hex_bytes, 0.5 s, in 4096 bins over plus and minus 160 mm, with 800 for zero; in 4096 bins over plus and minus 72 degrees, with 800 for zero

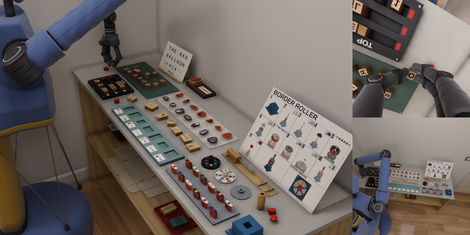R -352 1001 2232, -1 100 3, -77 -2 63, 9, tips 0 -17 176, 15 10 176, -15 18 178. Base. Camera 1065, 0 52 85, 100 0 0

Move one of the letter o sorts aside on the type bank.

8227F893E7FF7FE77FFFF8007FA80E8007F28038007F27FD800800800
